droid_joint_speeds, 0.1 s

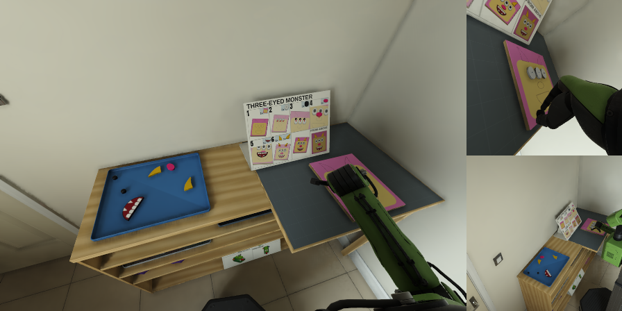R joints 2 44 120 -109 43, 397 -451 90, -26 -30 -92, 69 -73 5, 6, tips 15 31 125, 16 60 126, 6 44 68, -10 41 60. Torso joints 682. Base. Head -7 46. Camera 130 -10 638, 69 -8 -72, -12 -99 0

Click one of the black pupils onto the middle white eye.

[0.20, -0.03, -0.30, 0.16, -0.14, 1.00, 0.000, 0.000, 0.000, 0.000, 0.000, 0.000, 0.000, 0.000, 0.000, 0.000, 0.000, 0.000, 0.000, 0.000, 0.000, 0.00, 0.00, 0.00]
